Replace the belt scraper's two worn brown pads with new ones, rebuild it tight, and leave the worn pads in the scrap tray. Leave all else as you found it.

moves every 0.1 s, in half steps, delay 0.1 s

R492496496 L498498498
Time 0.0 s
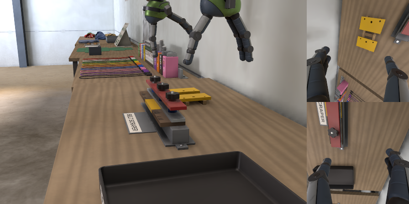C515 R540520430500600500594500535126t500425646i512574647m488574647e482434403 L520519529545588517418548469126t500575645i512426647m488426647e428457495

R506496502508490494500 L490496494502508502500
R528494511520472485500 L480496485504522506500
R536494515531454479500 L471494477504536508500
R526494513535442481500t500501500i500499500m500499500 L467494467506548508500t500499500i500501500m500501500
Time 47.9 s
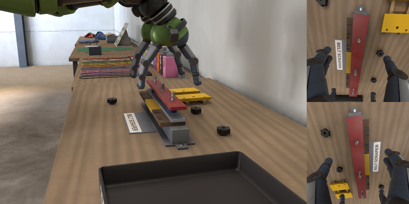C515 R513537446500600500402500483121t500430646i512569647m488568647e419481404 L507537484500600500598500518122t500570646i512431647m488432647e408481510

R498520500t500512500i500489500m500489500 L498520500498502500500t500490499i500510499m500510499
R498520498t500512500i500489500m500488500 L498520500t500488500i500512500m500512500
R498520498t500512500i500489500m500489500 L498520500t500488500i500512500m500512500
R498520498500500498500t500512497i500489499m500488498 L498520500t500488500i500513499m500513498
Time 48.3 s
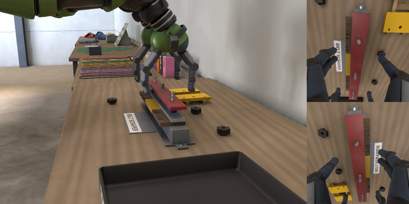C515 R513541446500600500402500483092t500445646i512555647m488554647e419481404 L507541484500600500598500517095t500557645i512444646m488445646e408481510

R498524500t500512492i500488494m500488493 L498522500t500488495i500512494m500512494
R496528501t500512487i500488489m500488488 L498528500t500488490i500513489m500513488
R498532500t500505493i500494493m500495493 L498532500i500506493m500505493
R498532500t500507491i500493490m500494490 L498532500t500493490i500507490m500506490
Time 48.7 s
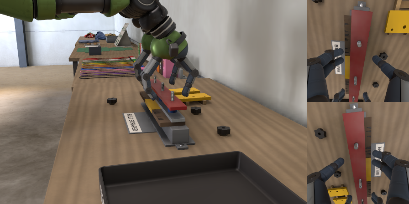C515 R513545446500600500402500483061t500461638i512539641m488538640e419481404 L506545484500600500599500517063t500541641i512461641m488462641e408481510

R498524500t500511495i500489493m500489494 L498524500t500489492i500511493m500511494
R498514500t500511495i500489494m500488495 L498514500t500489494i500511494m500512495
Rt500510498i500490497m500490498 Lt500490497i500510498m500510498
Rt500512499i500489499m500488499 Lt500490499i500511499m500511499
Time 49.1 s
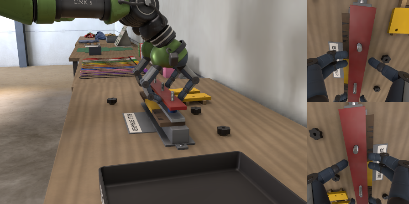C515 R513550446500600500402500483039t500472630i512528632m488528631e420481404 L507550484500600500598500517040t500530630i512473631m488473631e409481510

Rt500504499i500498499m500497499 Lt500495499i500502499m500503499
Rt500510494i500494497m500493496 Lt500490494i500506496m500507496
Rt500517489i500488494m500488493 Lt500484489i500511493m500512493
R498498500t500518488i500486493m500486493 L500498500t500482489i500514493m500514493
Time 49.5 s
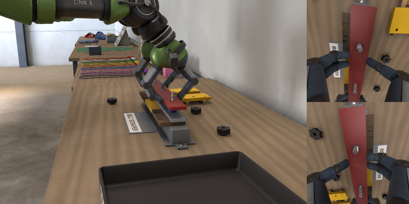C515 R513550446500600500402500483033t500475630i512525631m488525631e420481404 L506550484500600500599500517034t500526630i512475631m488475631e409481510

R498484500t500518489i500485493m500484493 L498484500i500515494m500515493
R498466498t500517490 L498464500
R498438498t500517491 L498438500
R489420498 L489420498t500484492
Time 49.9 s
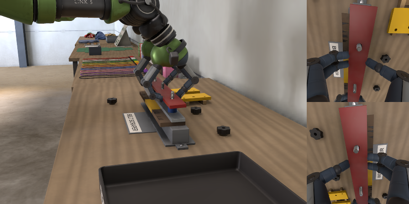C515 R513548446500600500402500483032t500476628i512525631m488525631e419481404 L507548484500600499598500517032t500524628i512475630m488475630e408481510

R456428493 L456428493
R415452485 L415452485
R381482478 L381482478
R369498476 L367498477
